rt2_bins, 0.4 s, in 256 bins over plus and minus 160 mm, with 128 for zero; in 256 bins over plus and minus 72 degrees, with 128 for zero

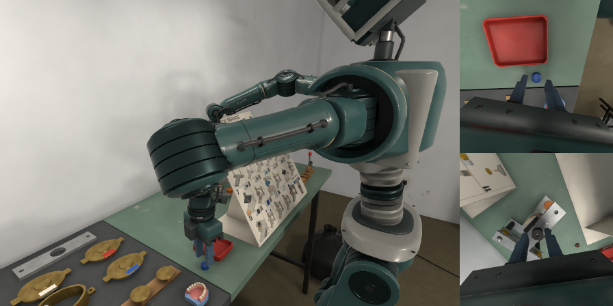R 564 -41 141, 0 -1 -100, -96 29 0, 32. L 334 316 37, -1 0 -100, -97 26 1, 35. Base. Camera -37 729 510, 54 -78 -32, -82 -57 -1

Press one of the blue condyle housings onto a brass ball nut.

0 112 72 167 131 128 174 173 128 129 112 128 128 128 173 128 128 128
